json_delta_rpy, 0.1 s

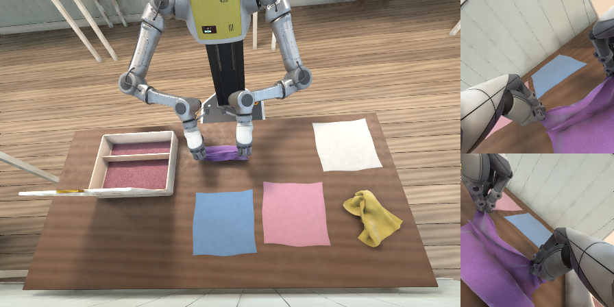R 688 -97 70, 20 4 -98, 96 21 20, 0, tips 17 41 135, 24 55 136, 7 54 135, -11 51 132. L 694 83 90, 20 0 -98, -98 0 -20, 0, tips 17 -42 135, 25 -54 136, 5 -52 136, -11 -52 132. Base. Camera 1143 103 999, -44 -7 -89, 1 100 -9

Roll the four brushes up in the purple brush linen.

{"right": {"position": {"x": -1.0, "y": -0.3, "z": -0.4}, "rotation": {"roll": 0.0, "pitch": -0.2, "yaw": -0.2}}, "left": {"position": {"x": -1.0, "y": 0.3, "z": -0.4}, "rotation": {"roll": 0.0, "pitch": -0.2, "yaw": 0.0}}}
